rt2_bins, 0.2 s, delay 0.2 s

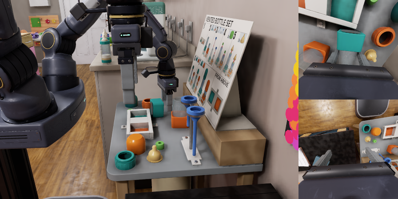R 403 -399 279, 0 0 -100, 0 100 0, 110. L 506 75 40, 0 0 -100, -22 98 0, 57. Base. Camera 440 -873 432, 0 93 -36, 100 -1 -3

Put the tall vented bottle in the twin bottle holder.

0 128 128 128 128 128 128 0 127 128 146 128 125 121 153 128 128 128
